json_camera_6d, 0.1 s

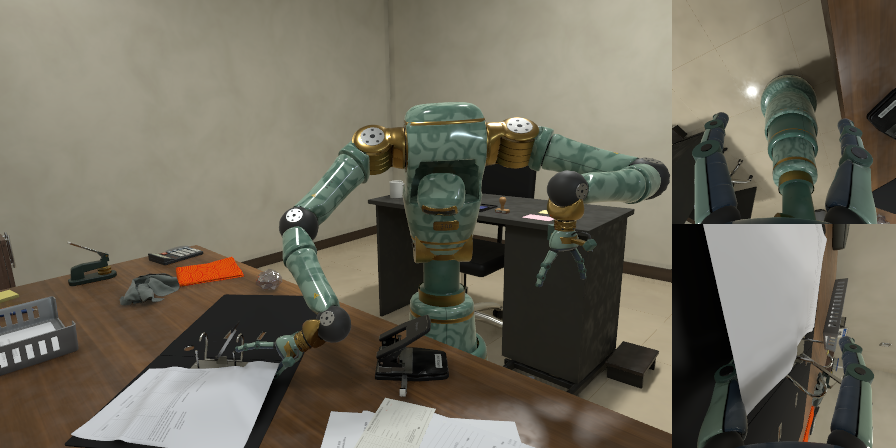R -154 273 881, -86 50 7, -51 -84 -21, 61, tips 0 -23 101, 0 49 97. L 430 104 888, 5 97 23, -96 11 -25, 83, tips 0 50 96, 0 -49 97. Camera 1241, -6 -97 -23
{"right": {"position": [-0.154, 0.273, 0.881], "rotation": [0.049, 0.217, -0.975, -0.506, -0.836, -0.212], "gripper": 0.061, "thumb": [0.000, -0.023, 0.101], "index": [0.000, 0.049, 0.097]}, "left": {"position": [0.430, 0.104, 0.888], "rotation": [0.271, 0.207, -0.940, -0.961, 0.112, -0.253], "gripper": 0.083, "thumb": [0.000, 0.050, 0.096], "index": [0.000, -0.049, 0.097]}}

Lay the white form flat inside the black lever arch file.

{"right": {"position": [-0.131, 0.271, 0.893], "rotation": [0.052, 0.221, -0.974, -0.517, -0.828, -0.216], "gripper": 0.083, "thumb": [0.000, -0.072, 0.081], "index": [0.000, 0.049, 0.097]}, "left": {"position": [0.430, 0.104, 0.888], "rotation": [0.271, 0.207, -0.940, -0.961, 0.114, -0.252], "gripper": 0.083, "thumb": [0.000, 0.050, 0.096], "index": [0.000, -0.049, 0.097]}}
